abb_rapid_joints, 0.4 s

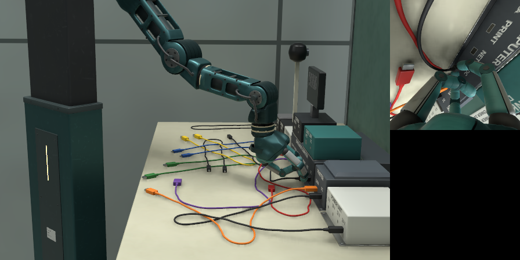R joints 80 37 43 2 -77 -34, 236 -554 27, 48 -49 -73, 50 -53 69, 20, tips 0 29 105, 12 7 149, -11 6 149. Torso joints 791. Base. Camera -940 -1333 480, 69 69 -23, 71 -71 1
MoveAbsJ [80.4,36.9,42.9,2.3,-77.5,-34.3], vmax, fine, tool0;
g_MoveTo 20.5;
Set_thumb [0.0,29.1,105.4];
Set_index [11.9,6.9,148.7];
Set_middle [-11.0,6.4,149.0];
Set_torso [791.3];
Set_base [0.0,0.0,0.0];

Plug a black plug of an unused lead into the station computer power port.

MoveAbsJ [80.4,36.9,43.1,2.4,-77.6,-34.4], vmax, fine, tool0;
g_MoveTo 33.9;
Set_thumb [0.0,29.0,103.5];
Set_index [20.5,11.7,147.8];
Set_middle [-20.5,11.9,147.5];
Set_base [-0.1,0.0,0.0];
